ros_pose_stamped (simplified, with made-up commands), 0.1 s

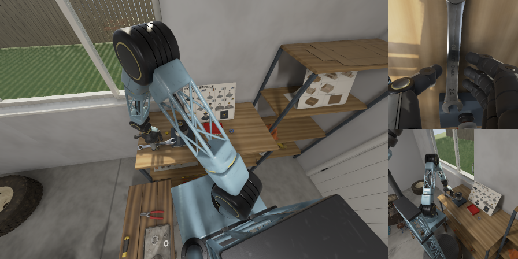R 560 275 37, 4 -12 -99, 98 -19 6, 42, tips 0 -34 176, 30 31 178, 0 31 178, -30 32 178. Camera 10 179 855, 57 -20 -80, -33 -94 0
pose: {position: {x: 0.5598, y: 0.2750, z: 0.0374}, orientation: {x: 0.770, y: 0.635, z: -0.022, w: 0.060}}
gripper: {position: 0.0418}
thumb: {thumb_x: 0.0000, thumb_y: -0.0338, thumb_z: 0.1758}
index: {index_x: 0.0303, index_y: 0.0309, index_z: 0.1777}
middle: {middle_x: 0.0000, middle_y: 0.0314, middle_z: 0.1776}
ring: {ring_x: -0.0303, ring_y: 0.0315, ring_z: 0.1776}

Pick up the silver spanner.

pose: {position: {x: 0.5598, y: 0.2753, z: 0.0360}, orientation: {x: 0.770, y: 0.635, z: -0.022, w: 0.060}}
gripper: {position: 0.0417}
thumb: {thumb_x: 0.0000, thumb_y: -0.0335, thumb_z: 0.1753}
index: {index_x: 0.0303, index_y: 0.0311, index_z: 0.1777}
middle: {middle_x: 0.0000, middle_y: 0.0316, middle_z: 0.1776}
ring: {ring_x: -0.0303, ring_y: 0.0318, ring_z: 0.1776}
